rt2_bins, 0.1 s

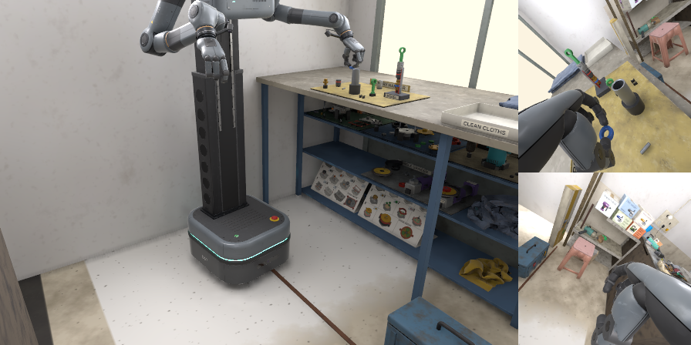R 378 -326 1017, -1 0 -100, 93 -37 -1, 22, tips 17 19 107, 26 73 109, 6 44 75, -13 40 66. L 245 524 958, 1 1 -100, -100 0 -1, 10, tips 16 -27 108, 25 -62 110, 6 -45 65, -13 -43 58. Base. Camera 1404 -1010 1242, -71 58 -40, 64 77 -2

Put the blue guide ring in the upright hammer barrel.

0 128 128 128 128 128 128 195 128 128 128 128 128 128 128 128 128 128 128 128 140 118 134 127 128 120 255 128 128 128 128 128 128 128 128 128 128 128 128 128 128 128
